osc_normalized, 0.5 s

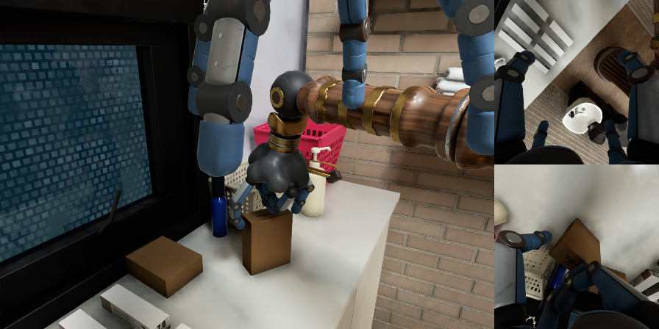R 831 -35 1213, 23 -13 -96, 50 87 0, 122, tips 0 -75 179, -26 0 110, 0 67 179, 14 0 140. L 615 288 1518, 0 0 -100, 0 -100 0, 195, tips 0 110 179, 110 0 179, 0 -110 179, -110 0 179. Camera 522 516 1561, 52 -78 -34, -83 -55 0

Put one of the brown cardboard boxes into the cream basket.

[0.000, 0.000, -0.026, 0.000, 0.000, 0.000, -0.13, 0.000, 0.076, 0.000, 0.000, 0.000, 0.000, 0.000, -0.030, 0.002, 0.000, 0.000, 0.000, 0.000, 0.000, 0.000, 0.000, 0.000, 0.000, -1.00, 0.000, 0.000, 0.000, 0.000, 0.000, 0.000, 0.000, 0.000, 0.000, 0.000, 0.000, 0.000]
